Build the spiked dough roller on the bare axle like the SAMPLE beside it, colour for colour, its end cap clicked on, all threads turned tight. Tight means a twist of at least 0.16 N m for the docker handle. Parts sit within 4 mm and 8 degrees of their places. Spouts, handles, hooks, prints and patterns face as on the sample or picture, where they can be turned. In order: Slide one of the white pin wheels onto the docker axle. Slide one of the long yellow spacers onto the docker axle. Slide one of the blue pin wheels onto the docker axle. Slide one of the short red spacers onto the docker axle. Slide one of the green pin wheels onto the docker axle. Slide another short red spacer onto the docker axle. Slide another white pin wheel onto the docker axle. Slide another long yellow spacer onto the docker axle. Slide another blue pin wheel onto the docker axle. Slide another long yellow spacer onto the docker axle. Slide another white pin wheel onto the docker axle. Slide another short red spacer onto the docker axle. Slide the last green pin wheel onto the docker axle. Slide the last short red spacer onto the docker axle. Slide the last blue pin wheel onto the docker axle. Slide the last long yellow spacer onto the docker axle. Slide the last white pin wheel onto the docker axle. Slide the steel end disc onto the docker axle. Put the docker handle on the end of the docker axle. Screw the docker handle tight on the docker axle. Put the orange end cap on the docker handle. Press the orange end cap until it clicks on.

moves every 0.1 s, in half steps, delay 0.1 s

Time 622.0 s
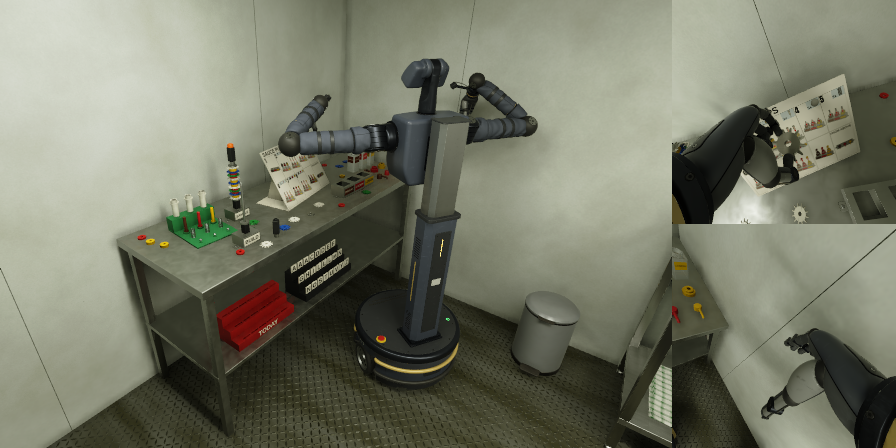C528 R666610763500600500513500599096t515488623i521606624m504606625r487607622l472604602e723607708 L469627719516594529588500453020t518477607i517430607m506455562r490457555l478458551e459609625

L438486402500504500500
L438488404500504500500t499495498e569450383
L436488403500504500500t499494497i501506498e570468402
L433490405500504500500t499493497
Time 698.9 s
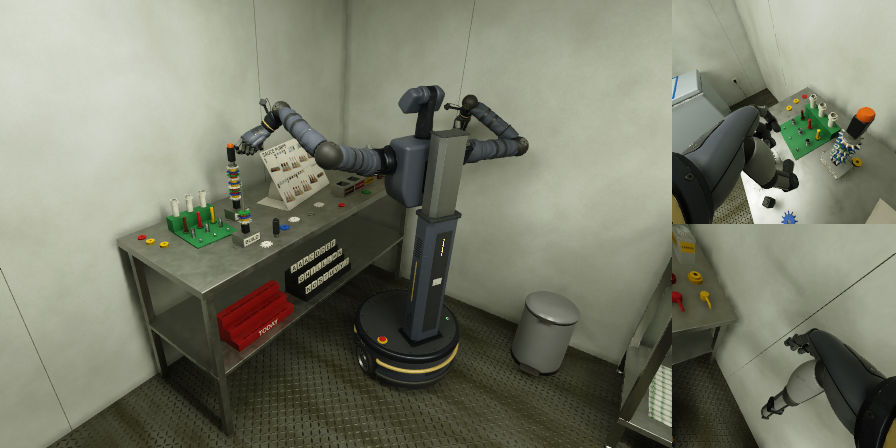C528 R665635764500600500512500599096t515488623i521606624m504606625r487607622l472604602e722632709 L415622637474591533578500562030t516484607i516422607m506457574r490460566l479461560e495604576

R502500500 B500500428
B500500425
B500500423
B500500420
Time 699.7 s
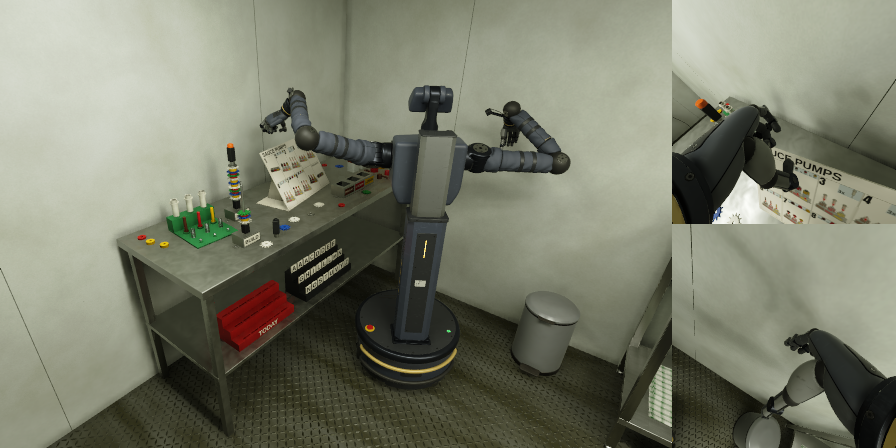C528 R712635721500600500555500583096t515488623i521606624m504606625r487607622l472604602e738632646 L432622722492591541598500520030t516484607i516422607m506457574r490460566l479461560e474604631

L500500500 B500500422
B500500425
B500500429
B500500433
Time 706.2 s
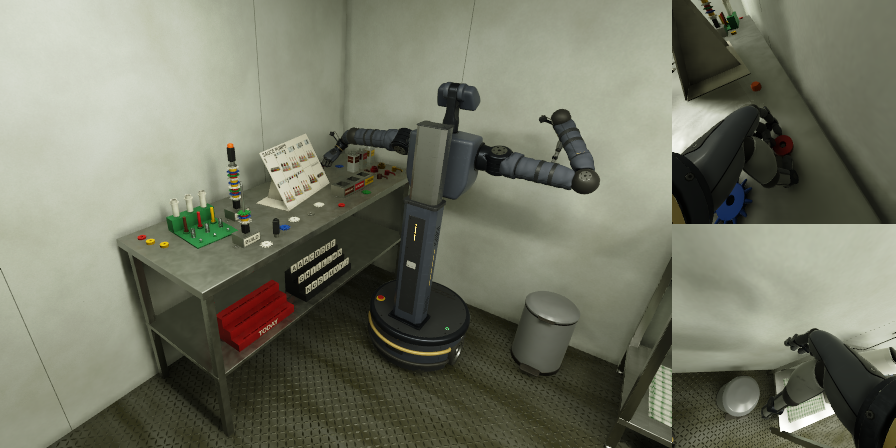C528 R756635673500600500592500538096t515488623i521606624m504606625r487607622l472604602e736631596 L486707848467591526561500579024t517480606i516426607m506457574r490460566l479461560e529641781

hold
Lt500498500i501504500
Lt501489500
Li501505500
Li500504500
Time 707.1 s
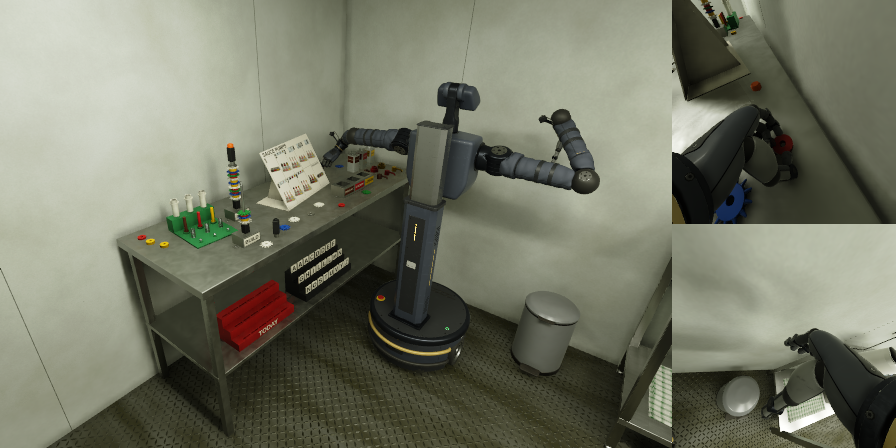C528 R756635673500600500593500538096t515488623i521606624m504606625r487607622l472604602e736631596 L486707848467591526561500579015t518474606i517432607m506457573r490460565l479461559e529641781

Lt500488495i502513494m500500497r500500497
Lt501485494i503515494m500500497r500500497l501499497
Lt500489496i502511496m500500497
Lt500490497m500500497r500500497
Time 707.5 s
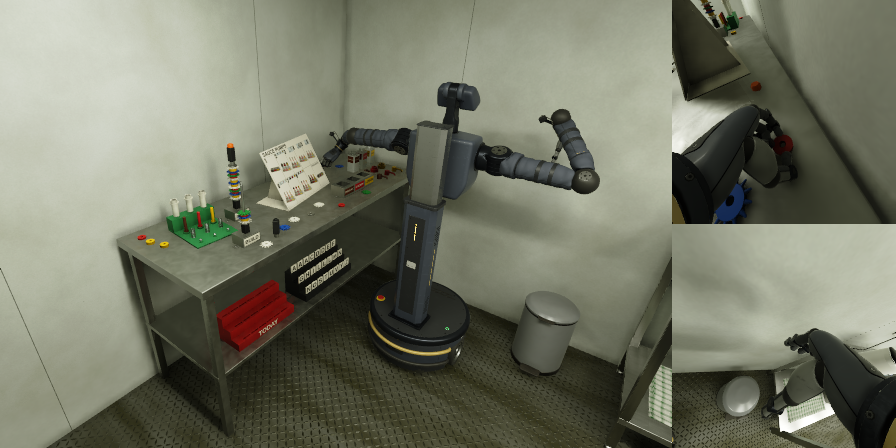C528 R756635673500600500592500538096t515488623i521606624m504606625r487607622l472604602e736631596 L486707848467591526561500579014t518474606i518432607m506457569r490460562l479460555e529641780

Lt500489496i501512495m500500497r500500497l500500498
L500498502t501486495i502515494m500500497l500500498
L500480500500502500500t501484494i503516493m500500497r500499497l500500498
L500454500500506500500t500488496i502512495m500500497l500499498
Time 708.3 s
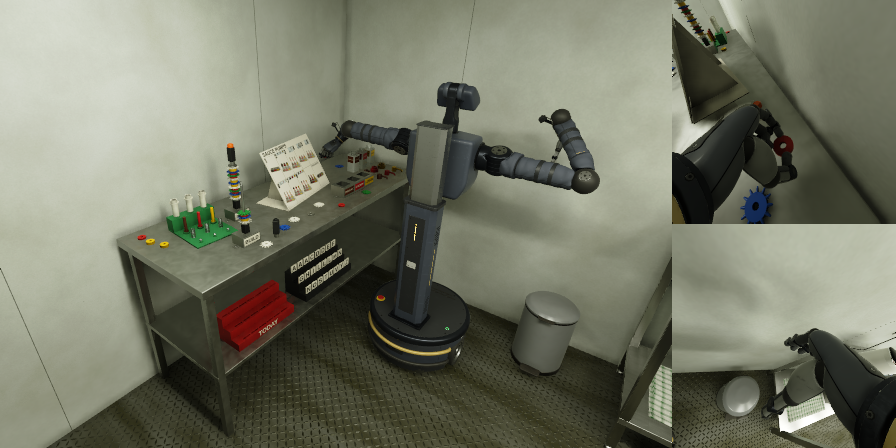C528 R755635673500600500593500538096t515488623i521606624m504606625r487607622l472604602e736631596 L487690847471591531573500569015t517474607i517433608m506456563r490459557l479459551e522630774

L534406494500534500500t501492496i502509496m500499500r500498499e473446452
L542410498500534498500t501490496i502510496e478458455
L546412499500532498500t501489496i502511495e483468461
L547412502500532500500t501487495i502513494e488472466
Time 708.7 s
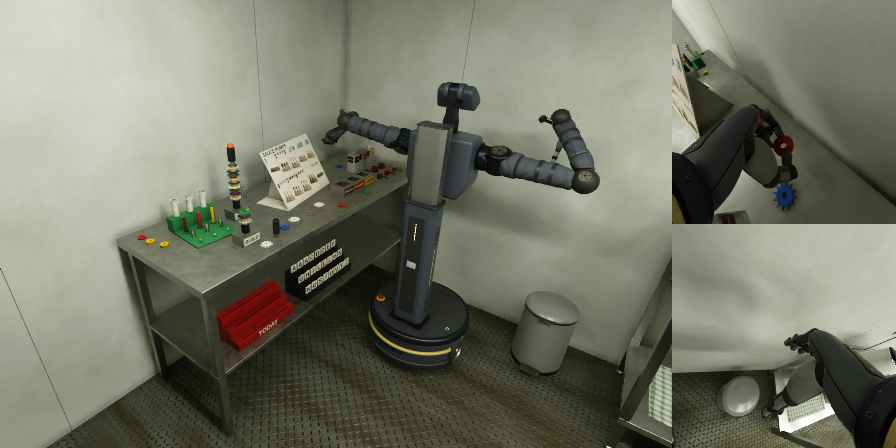C528 R756635673500600500593500538096t515488623i521606624m504606625r487607622l472604602e736631596 L496669846480591537588500548015t518474607i518433608m506455562r490457556l478458551e516617763

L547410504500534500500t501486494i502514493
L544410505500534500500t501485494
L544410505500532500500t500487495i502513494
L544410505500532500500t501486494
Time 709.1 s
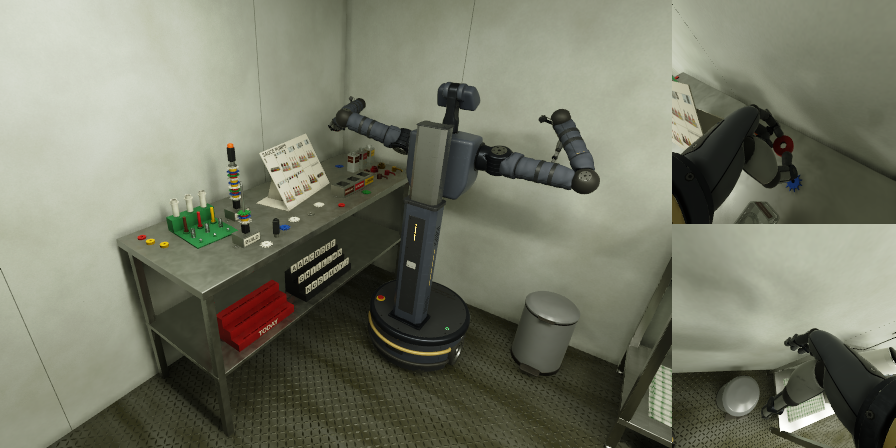C528 R756635673500600500593500538096t515488623i521606624m504606625r487607622l472604602e736631597 L506648847490591541597500524015t518474607i517433608m506455563r490457556l478458551e514612757

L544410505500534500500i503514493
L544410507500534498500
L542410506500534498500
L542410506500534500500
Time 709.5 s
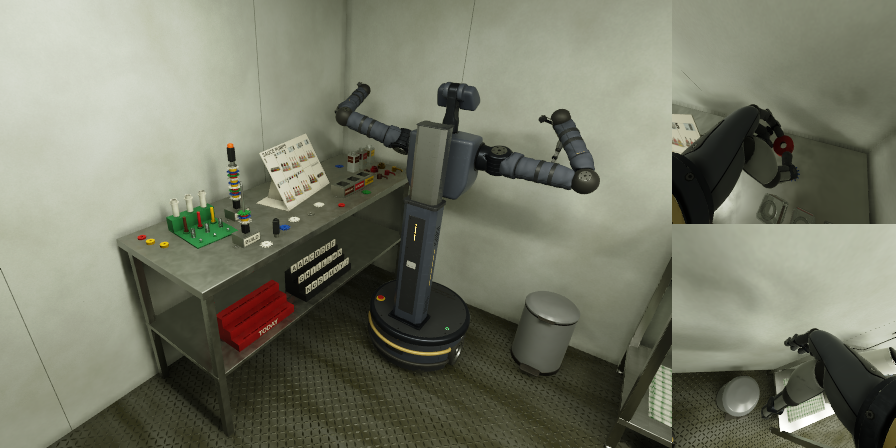C528 R756635673500600500592500538096t515488623i521606624m504606625r487607622l472604602e736631597 L517628848501591542600500498015t518474607i518433608m506455563r490457556l478458551e514610756

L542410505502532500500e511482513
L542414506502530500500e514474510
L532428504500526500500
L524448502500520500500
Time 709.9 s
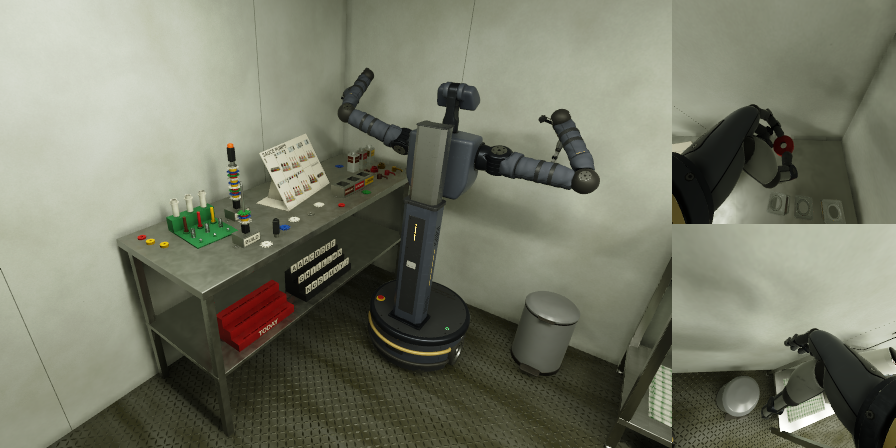C528 R756635673500600500593500538096t515488623i521606624m504606625r487607622l472604602e736631596 L526609849510591541597500475015t518474607i518433608m506455563r490457556l478458551e517606758

L512472501t501488495i501512495
Lt500493497i500507497
L500500502t500494497i500506497
hold
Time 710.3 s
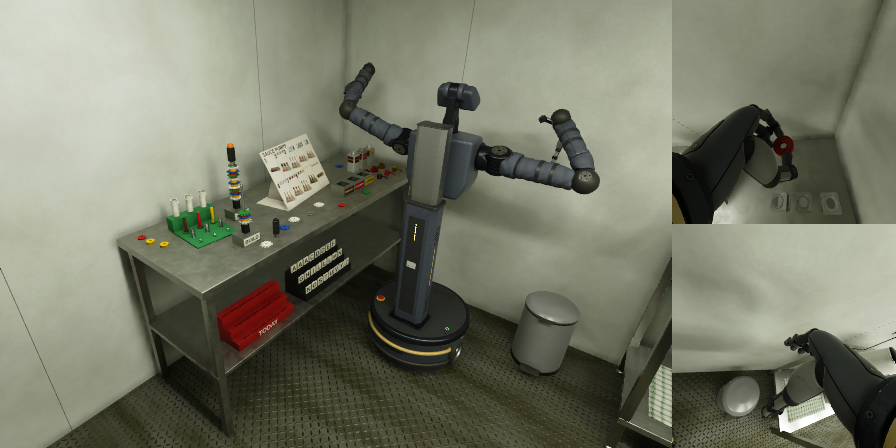C528 R756635673500600500592500538096t515488623i521606624m504606625r487607622l472604602e736631596 L528604849513591540595500469015t518474607i517433608m506455563r490457556l478458551e518602759

hold
hold
Li501507497 B497500500
B492500500
Lt500493497 B485500500
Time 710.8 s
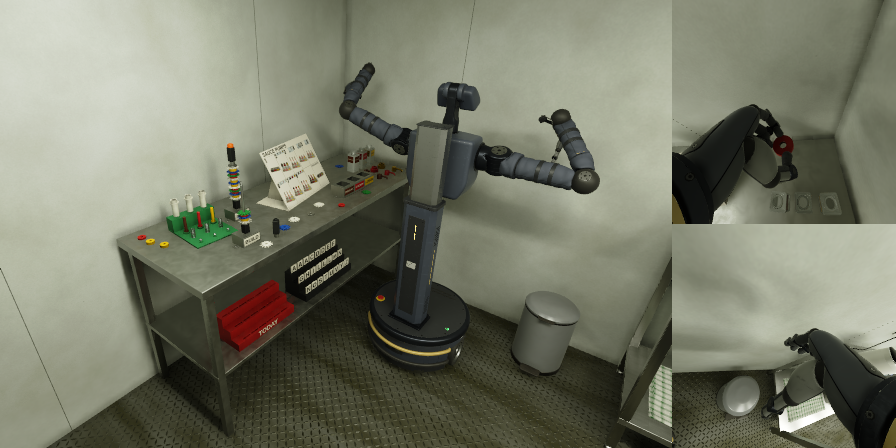C528 R755635673500600500592500538096t515488623i521606624m504606625r487607622l472604602e735631596 L528604849513591540595500469015t518474606i517433608m506455563r490457556l478458551e518602759

B479500500
B474500500
L499498498500502498500 B468500500
B463500500
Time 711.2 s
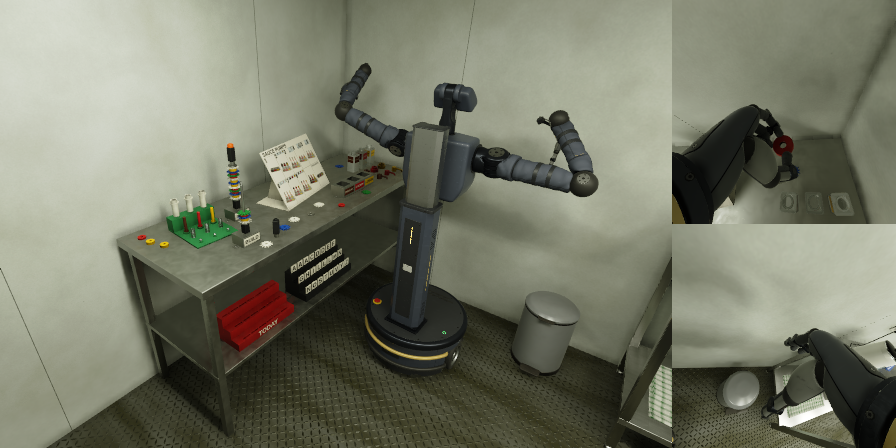C528 R749635664500600500593500538096t515488623i521606624m504606625r487607622l472604602e730631589 L522604841513591540595500469015t518474606i517433608m506455563r490457556l478458551e513602752

L497500497 B458500500
B453500500
B449500499
B445500499
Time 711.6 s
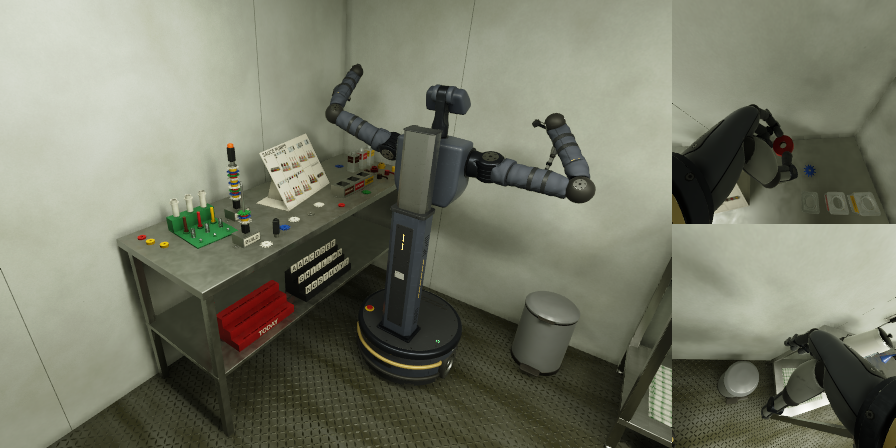C528 R737635649500600500593500538096t515488623i521606624m504606625r487607622l472604602e719631575 L510604826514591540595499468015t518474606i517433608m506455563r490457556l478458551e501603737

B441500499
B438500500
B435500500
B433500500
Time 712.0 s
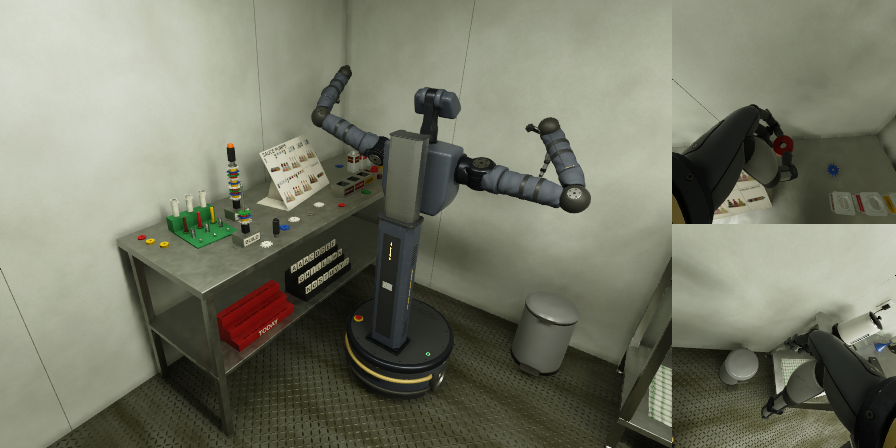C528 R721635628500600500593500538096t515488623i521606624m504606625r487607622l472604602e703631554 L494604805514591540595499468015t518474606i517433608m506455563r490457556l478458551e486603717

B431500499
B429500499
B428500499
B428500499
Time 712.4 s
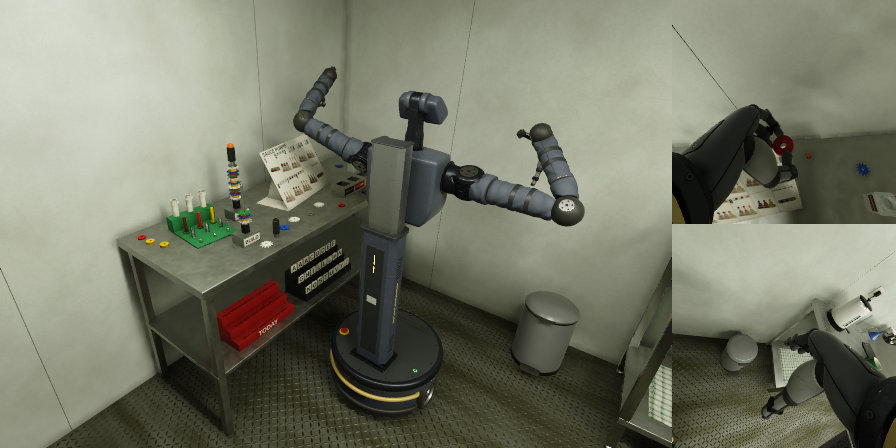C528 R701635603500600500593500538096t515488623i521606624m504606625r487607622l472604602e684631529 L475604780514591540595499467015t518474606i517433608m506455563r490457556l478458551e467603693

B429500500
B429500500
L502500500 B430500499
B431500499
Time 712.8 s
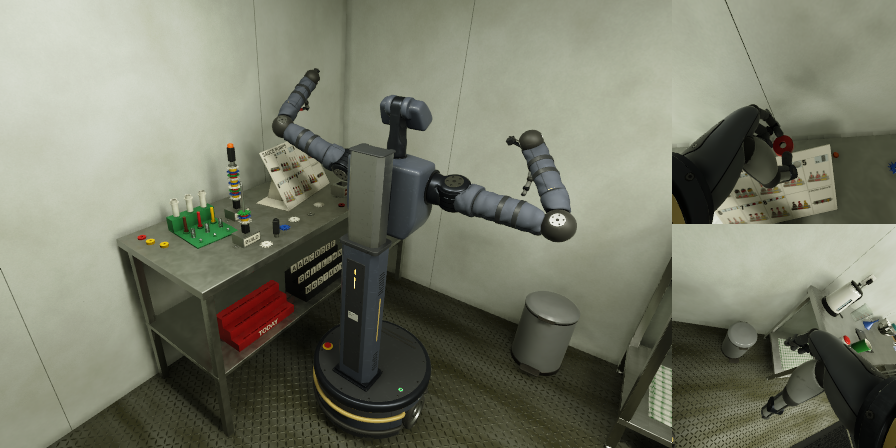C528 R682635577500600500593500537096t515488623i521606624m504606625r487607622l472604602e664631504 L456604755514591540595499467015t518474606i517433608m506455563r490457556l478458551e447603668

B433500500
B436500500
B440500499
B443500499
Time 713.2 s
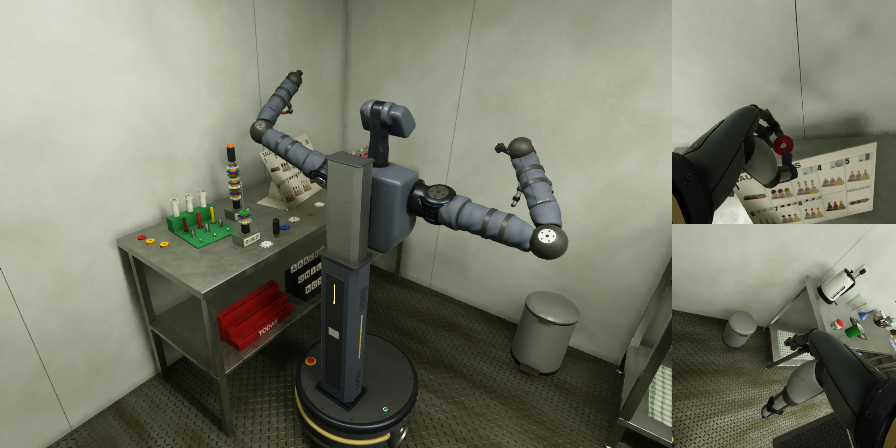C528 R663635554500600500593500537096t515488623i521606624m504606625r487607622l472604602e645631480 L438604732514591540594499467015t518474606i517433608m506455563r490457556l478458551e429603644

B446500500
B450500500
B455500500
B460500499
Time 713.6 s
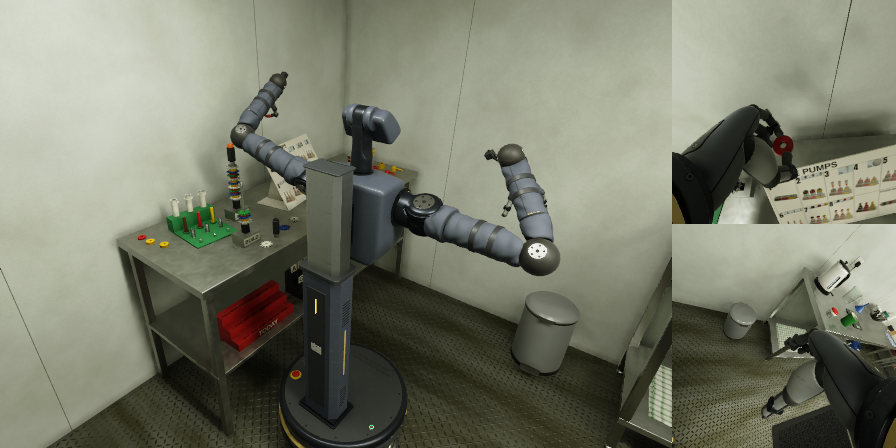C528 R649635535500600500593500537096t515488623i521606624m504606625r487607622l472604602e630631461 L423604714515591540594499467015t518474606i517433608m506455563r490457556l478458551e414603625

B465500499
B470500500
B476500500
B482500500
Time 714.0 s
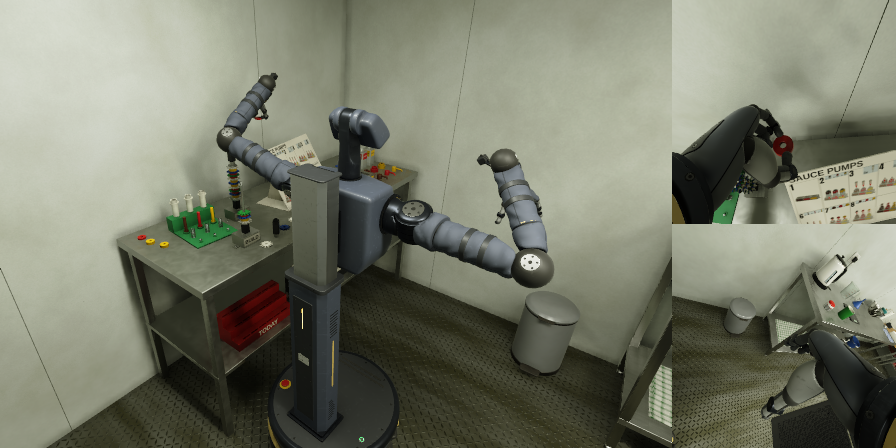C528 R640635523500600500593500537096t515488623i521606624m504606625r487607622l472604602e620631448 L414604702515591540594499467015t518474606i517433608m506455563r490457556l478458551e404603613

B488500500
B494500500
B498500503
B500500514
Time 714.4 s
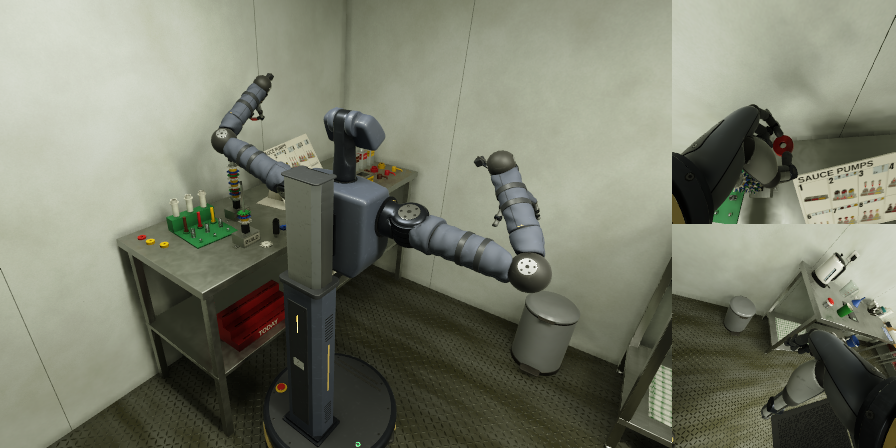C528 R637635520500600500593500537096t515488623i521606624m504606625r487607622l472604602e617631444 L412604698515591540594499467015t518474606i517433608m506455563r490457556l478458551e400603608

B500500529
R498498501 L496500499 B500500543
R498498501 L494500499 B500500553
L496500499 B500500562
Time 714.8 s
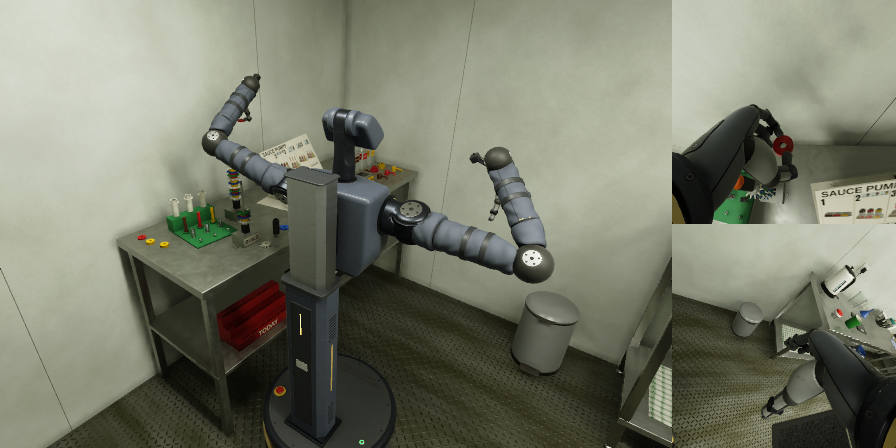C528 R637635534500600500589500546096t515488623i521606624m504606625r487607622l472604602e622631453 L394604689510591541597500477015t518474606i517433608m506455563r490457556l478458551e394603600

R500500502 L498500500 B500500568
L499500498 B500500571
R500500500 L499500498500498500500 B500500570
B500500566
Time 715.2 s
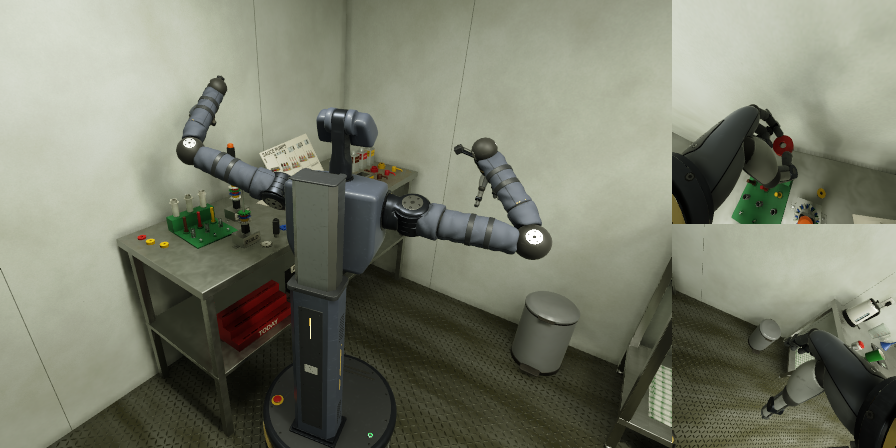C528 R631635562500600500577500564096t515488623i521606624m504606625r487607622l472604602e634631479 L361604662502591542600499498015t518474606i517433608m506455563r490457556l478458551e380603576

B500500560
L502498500 B500500551
B500500538
R500500498 L501500502500500502500 B500500524
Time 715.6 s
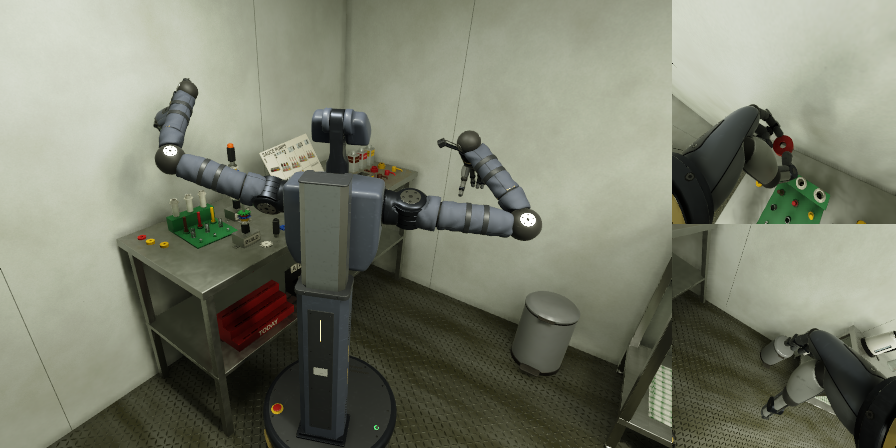C528 R622635584500600500565500576096t515488623i521606624m504606625r487607622l472604602e640631505 L339604636494591542599499516015t518474606i517433608m506455563r490457556l478458551e372603552

L503500503 B500500510
R503500497 L505500503
hold
hold
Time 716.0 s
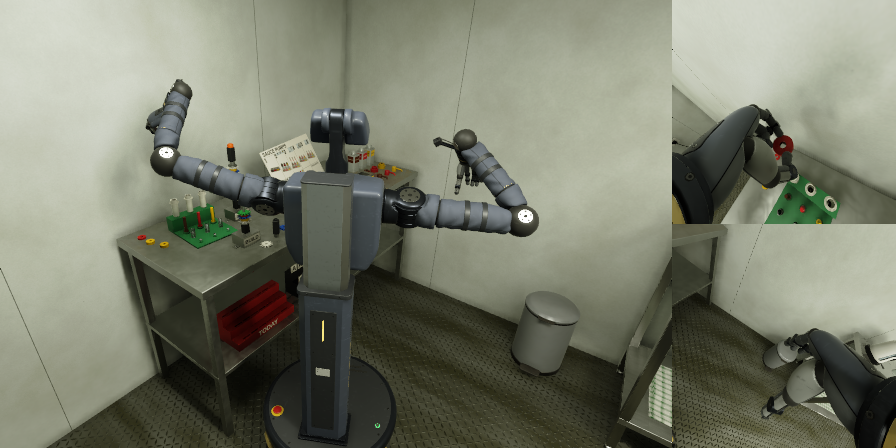C528 R620635587500600500562500578096t515488623i521606624m504606625r487607622l472604602e640631511 L336604631492591542598500519015t518474606i517433608m506455563r490457556l478458551e371603547

hold
L498500500
hold
hold
L519504499500514500500
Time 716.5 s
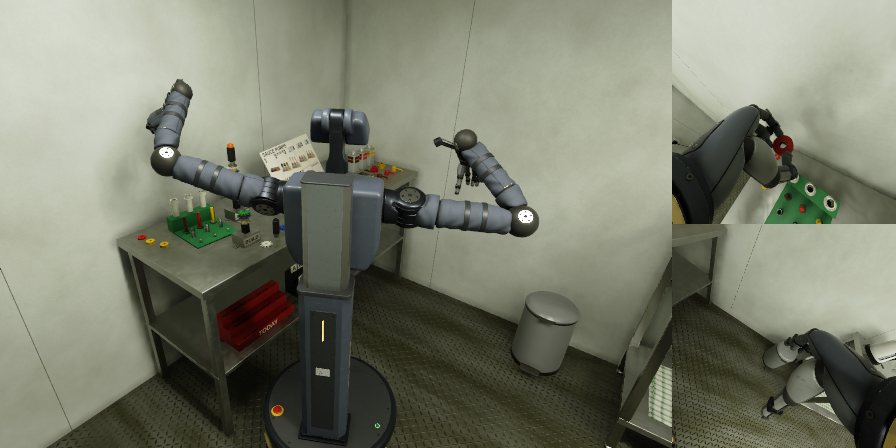C528 R620635587500600500562500578096t515488623i521606624m504606625r487607622l472604602e640631510 L336604631492591541598500519015t518474606i517433608m506455563r490457556l478458551e371603547

L538510497500530500500
L552514497500542500500
L563520495500550500500e491538469
L567526496500556500500e494536459
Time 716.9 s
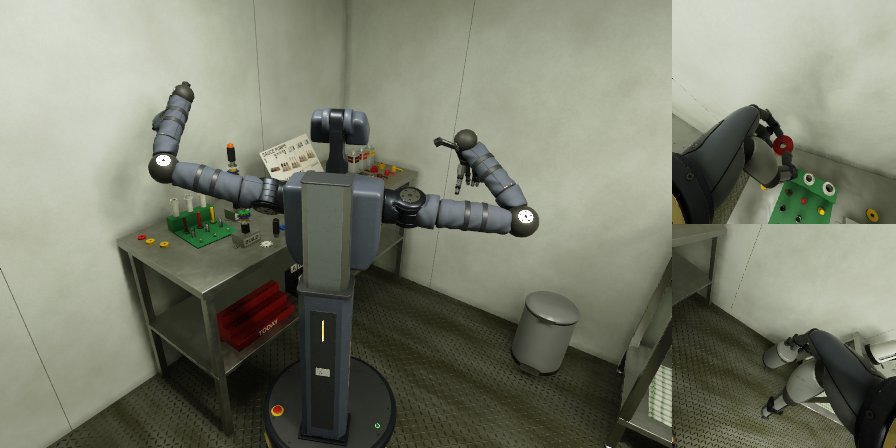C528 R620635587500600500563500578096t515488623i521606624m504606625r487607622l472604602e640631510 L344606631500591542600500499015t518474606i517433608m506455563r490457556l478458551e369609544

L564530493500556500500i502508496e498528458
L562534493499556498500t500491497i502510496
L558538490499554498500t500489496i502511495
L557540488500554500500t501487495i502513494
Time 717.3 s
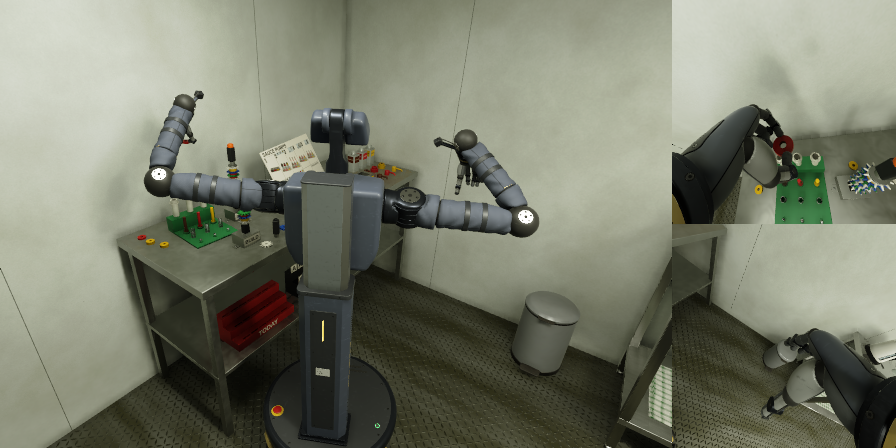C528 R620635587500600500563500578096t515488623i521606624m504606625r487607622l472604602e640632510 L359613630518591538590500457015t518474606i518433608m506455563r490457556l478458551e368616534

L556540483500556500500t501486494i502514493
L555538479500556498500t501484493i503516492
L555538477500554498500
L556536475500554500500
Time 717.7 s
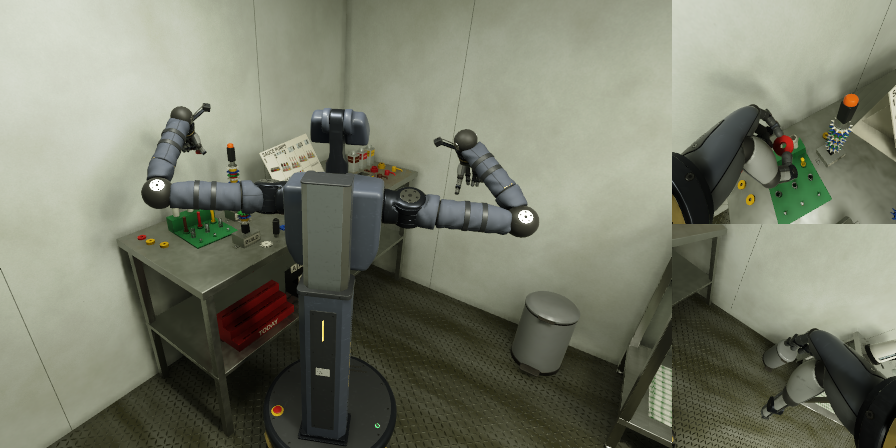C528 R620635587500600500563500578096t515488623i521606624m504606625r487607622l472604602e640632510 L372622626532591528565500424015t518474607i517433607m506455563r490457556l478458551e370622525

L555534471500556500500
L555532469498556500500
L554530466498554500500
L554528464500554500500t501485494i502515493
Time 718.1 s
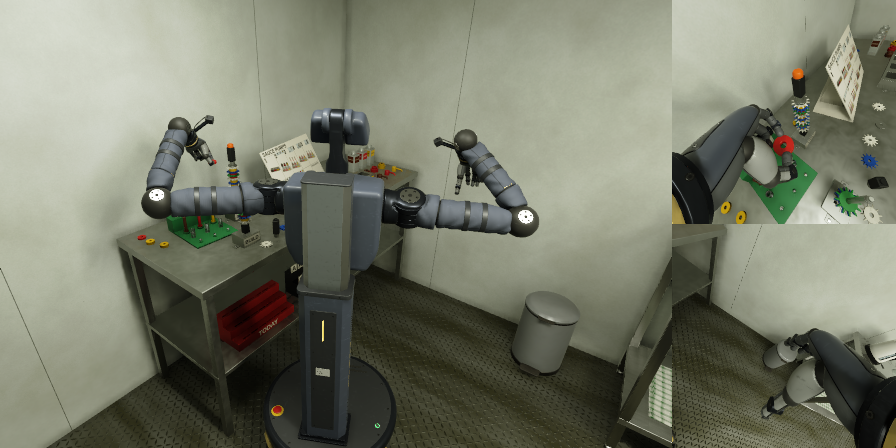C528 R620635587500600500562500578096t515488623i521606624m504606625r487607622l472604602e640632510 L385630619540591512528500404015t518474607i518433608m506455563r490457556l478458551e370627521

L556526465500556500500
L557524463500556500500
L554522464500552500500
L545518470498544500500e496516509
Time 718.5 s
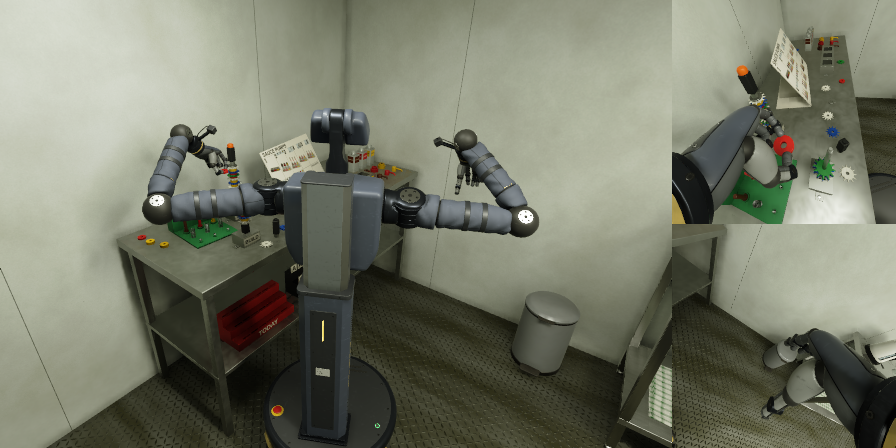C528 R620635587500600500562500578096t515488623i521606624m504606625r487607622l472604602e640632510 L398636610541591494486500401015t518474607i519433608m506455563r490457556l478458551e371632520

Re500500500 L533512477498532500500t501486494i501514493e497514512
L518504488500516500500t501488495i501512494
Lt500492497i500508497
L499502498499500498500t500494498i501506498
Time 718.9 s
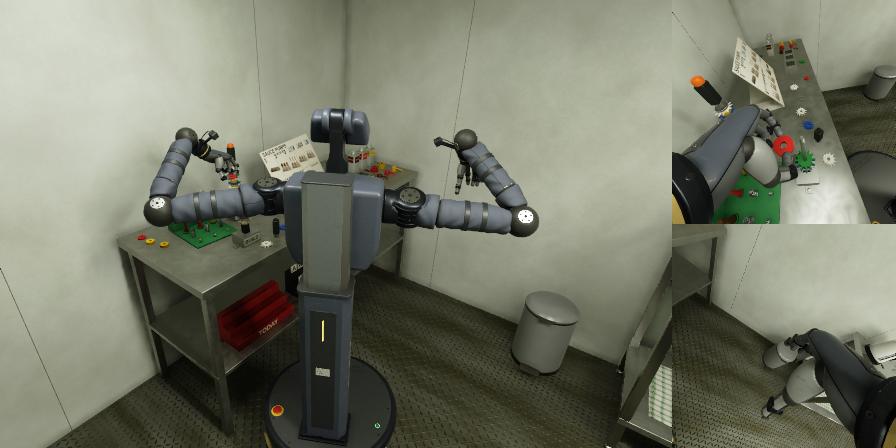C528 R620635587500600500562500578096t515488623i521606624m504606625r487607622l472604602e640631510 L405638605539591484462500408015t518474607i517433608m506455563r490457556l478458551e370634522

L498500500
L500500500500500500500
Lt500494497
hold
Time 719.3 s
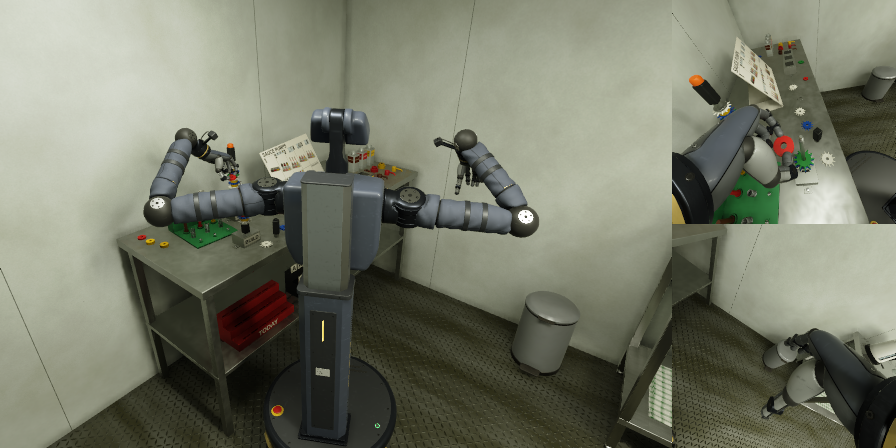C528 R620635587500600500563500578096t515488623i521606624m504606625r487607622l472604602e640632510 L405638604539590484462500408015t518474607i518433608m506455563r490457556l478458551e370634522

hold
L519500499
L537500499
L542500498
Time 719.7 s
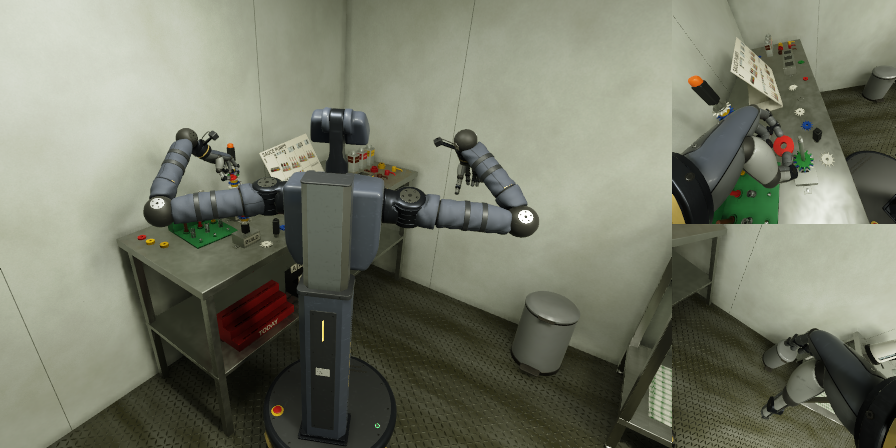C528 R620635587500600500563500578096t515488623i521606624m504606625r487607622l472604602e640632510 L407639604539591484462500408015t518474607i518433608m506455563r490457556l478458551e370634522

L533504498
L519510499
L506516500
L500520500
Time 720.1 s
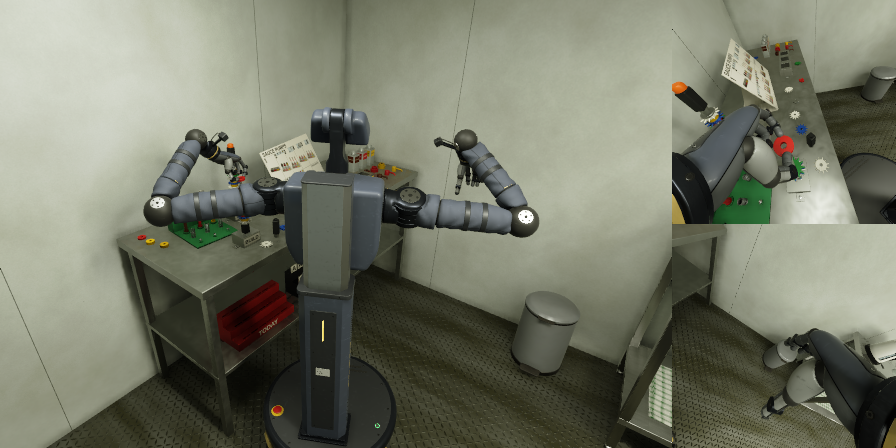C528 R620635587500600500563500578096t515488623i521606624m504606625r487607622l472604602e640632510 L414640604539591484462500408015t518474607i518433608m506455563r490457556l478458551e370634521

L500524500
L500524500
L498522500
L498516500i501507497
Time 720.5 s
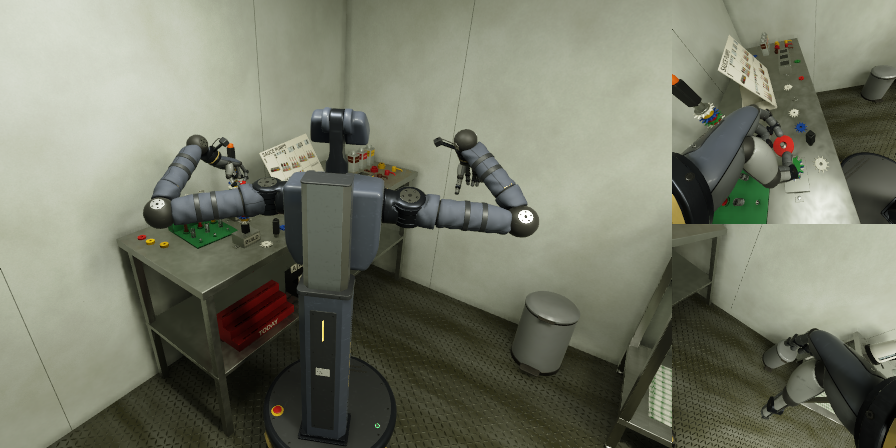C528 R620635587500600500562500578096t515488623i521606624m504606625r487607622l472604602e640632510 L414644604539591484462500408015t518474606i518433608m506455563r490457556l478458551e371634519

L500508500t500491497i501509496
Lt500494498i501507497
hold
hold
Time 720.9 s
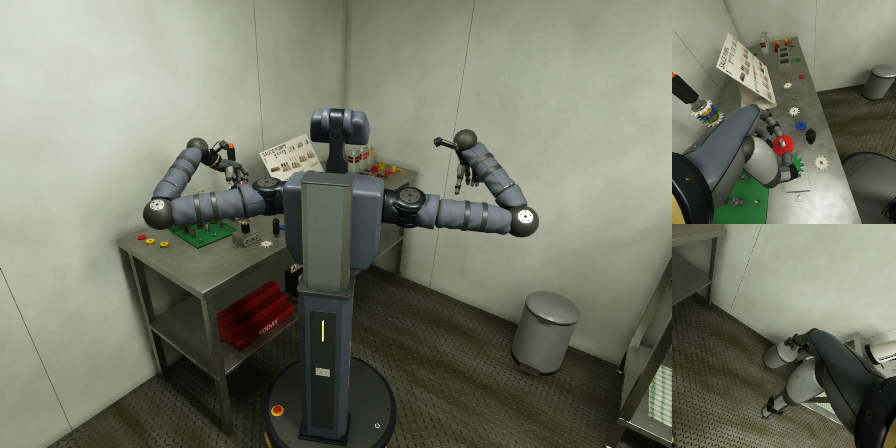C528 R620635587500600500563500578096t515488623i521606624m504606625r487607622l472604602e640632510 L414647604539591484462500408015t518474607i517433608m506455563r490457556l478458551e371634518

L500522500
L500548502
L498570501e509510482
L498580500e510514478
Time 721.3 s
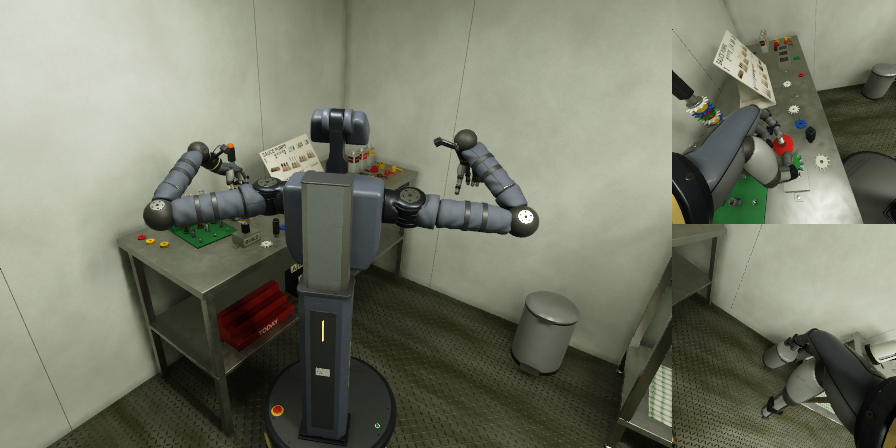C528 R620635587500600500563500578096t515488623i521606624m504606625r487607622l472604602e640632510 L414652604539591484462500408015t518474607i517433608m506455563r490457556l478458551e372635516

L498578500t500493497i501507497
L500570500t500491496i501509496
L500550500t500489496i502510496
L498530500t500491496i502509496
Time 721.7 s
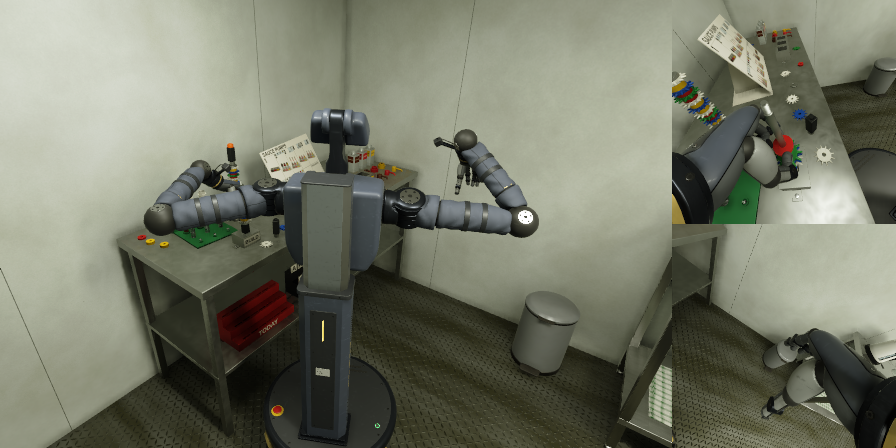C528 R620635587500600500563500578096t515488623i521606624m504606625r487607622l472604602e640632511 L414669604539590484461500408015t518474607i517433607m506455563r490457556l478458551e374637512

L500514500t500492497i501508497
L500504500t500494497i501507497
hold
hold
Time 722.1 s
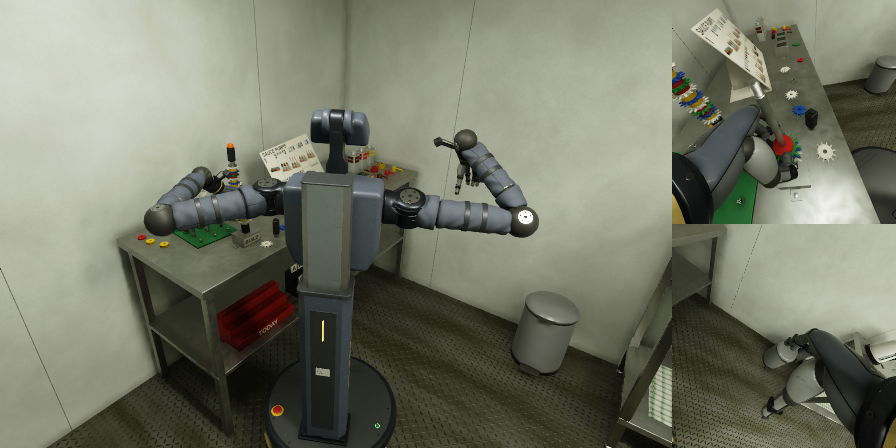C528 R620635587500600500562500578096t515488623i521606624m504606625r487607622l472604602e640632511 L413673604539591484462500408015t518474607i517433607m506455563r490457556l478458551e374637512

Lt500495498i501505498
Lt500499500i500502500
Lt500501500i500499500
Lt500503500i500498500
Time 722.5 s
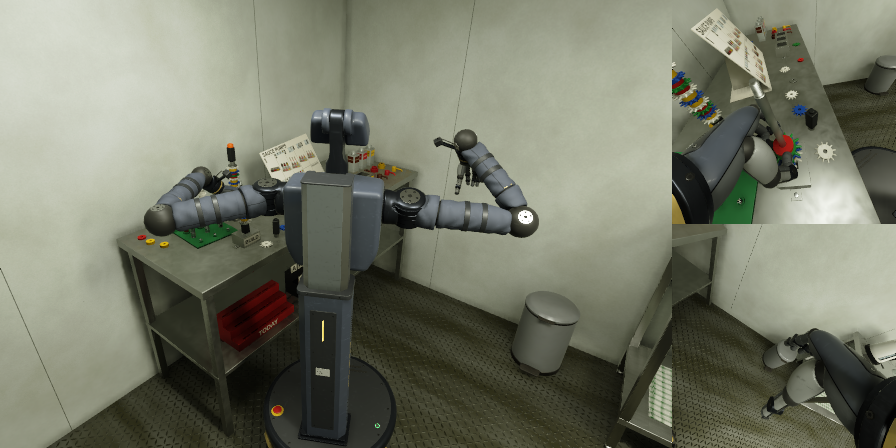C528 R620635587500600500563500578096t515488623i521606624m504606625r487607622l472604602e640632511 L413673604539591484462500408016t518474607i517433608m506455563r490457556l478458551e374637512

Lt500504500i500497499
Lt499505501i499495500m500500501
Lt499504500i499495500m500501505r500501502l500501501
Lm500501506r500502506l501502505
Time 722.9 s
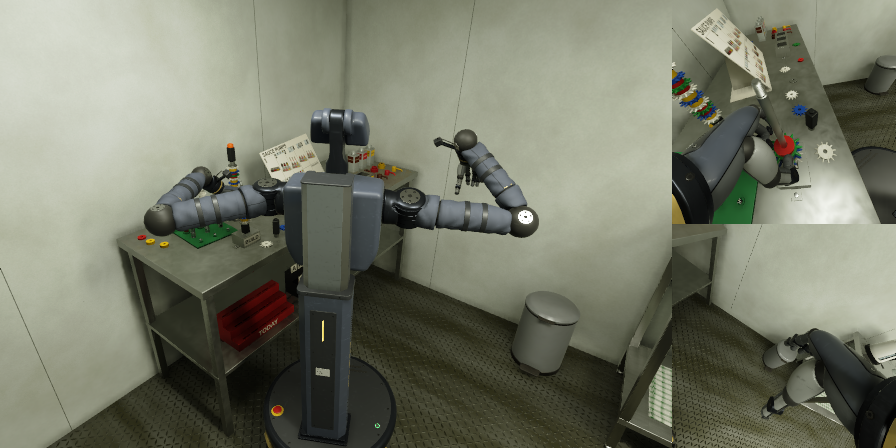C528 R620635587500600500563500578096t515488623i521606624m504606625r487607622l472604602e640632511 L413673604539591484462500408023t518479607i517428607m506455563r490457556l478458551e374637512

Lt499500499m500500506r500502504l500502504
Lm500500506r500502507l501501506
Lm500501505l500501504
Lm500501504r500500505l501500504
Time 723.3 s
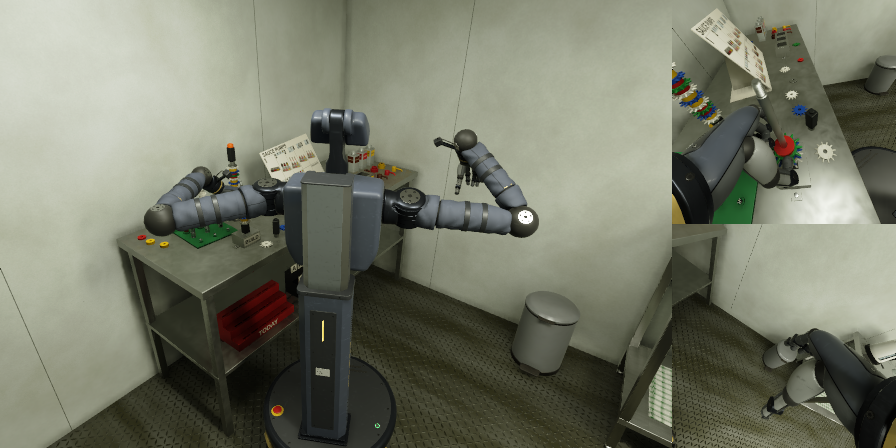C528 R620635587500600500563500578096t515488623i521606624m504606625r487607622l472604602e640632511 L413673604539591484462500408024t517480607i516426608m506456571r490460562l478461556e374636512

Lr500500502l500500502
hold
hold
L493484504t499505501i499496500
L482468508
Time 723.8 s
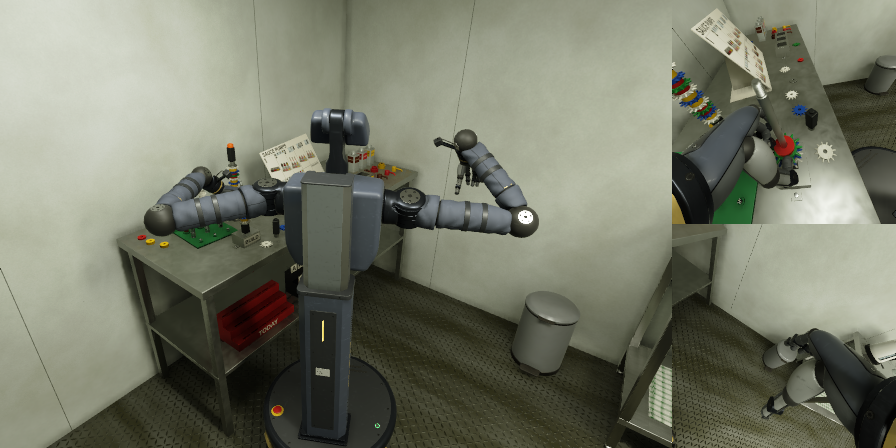C528 R620635587500600500563500578096t515488623i521606624m504606625r487607622l472604602e640632511 L413672604539591484462500408024t517480606i516426608m506457574r490460566l478461559e374637512

L456466520
L431470530500496502500t500501500e487502534
L422462538500492502500
L429448542500486500500
